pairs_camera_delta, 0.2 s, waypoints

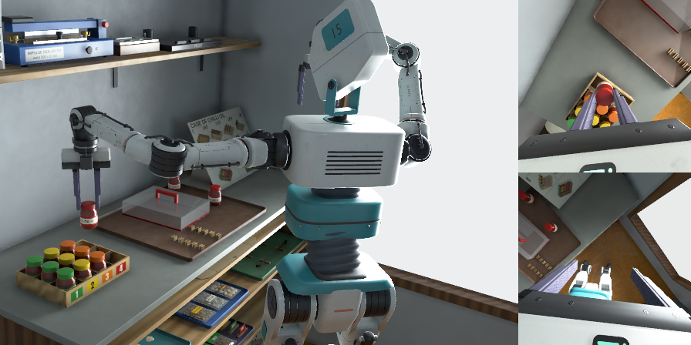R 213 -255 1990, -8 94 33, 97 -1 25, 128. L -494 93 1596, -6 94 34, 95 -4 29, 40. Base. Camera 1679, 8 -94 -33

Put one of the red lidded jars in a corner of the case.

R: position x=+0 y=+0 z=+0 | L: position x=-18 y=+17 z=-8 rotation rx=-0.5 ry=-0.6 rz=+0.9 grip=-40 | base forward=+0 left=+0 turn_left=+0.0
